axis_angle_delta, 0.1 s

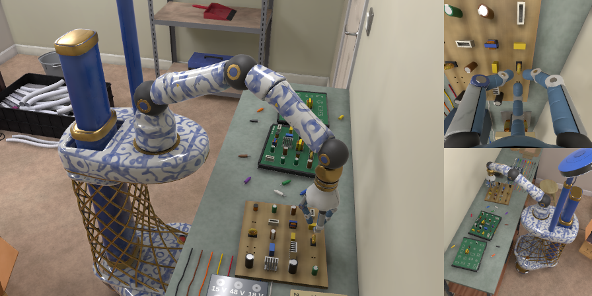R 613 -221 89, -1 1 -100, 91 -41 -2, 19, tips 0 -17 147, 15 9 147, -15 9 147. Base. Camera 516 -1027 940, -17 78 -61, 98 22 0

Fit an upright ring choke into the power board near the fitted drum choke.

position: 0.3 -1.5 -1.2; rotation: -0.31 -0.48 -0.82 1.2; thumb: 0.0 0.0 0.0; index: 0.0 0.0 0.0; middle: 0.0 0.0 0.0
base: 0.0 0.0 0.0
